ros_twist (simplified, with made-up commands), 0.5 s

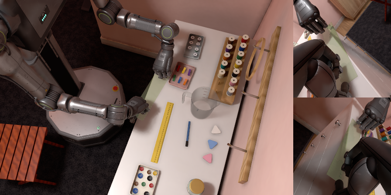R 527 -154 839, 21 -5 -98, 18 98 -1, 4, tips 20 24 130, 23 39 94, 7 52 89, -12 48 79, -25 46 71. L 570 94 839, 20 -3 -98, 18 98 1, 4, tips 20 -24 130, 24 -39 94, 7 -52 88, -12 -48 79, -26 -46 71. Camera 793 -599 2208, -17 36 -92, 94 34 -5

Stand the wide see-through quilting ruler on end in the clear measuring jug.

right_twist: {linear: {x: -0.004, y: -0.024, z: 0.003}, angular: {x: 0.00, y: 0.00, z: 0.00}}
right_gripper: {position: 0.000}
right_thumb: {thumb_x: 0.000, thumb_y: 0.000, thumb_z: 0.000}
right_index: {index_x: 0.000, index_y: 0.000, index_z: 0.000}
right_middle: {middle_x: 0.000, middle_y: 0.000, middle_z: 0.000}
right_ring: {ring_x: 0.000, ring_y: 0.000, ring_z: 0.000}
right_little: {little_x: 0.000, little_y: 0.000, little_z: 0.000}
left_twist: {linear: {x: 0.004, y: 0.022, z: 0.004}, angular: {x: 0.00, y: 0.00, z: 0.00}}
left_gripper: {position: 0.000}
left_thumb: {thumb_x: 0.000, thumb_y: 0.000, thumb_z: 0.000}
left_index: {index_x: 0.000, index_y: 0.000, index_z: 0.000}
left_middle: {middle_x: 0.000, middle_y: 0.000, middle_z: 0.000}
left_ring: {ring_x: 0.000, ring_y: 0.000, ring_z: 0.000}
left_little: {little_x: 0.000, little_y: 0.000, little_z: 0.000}
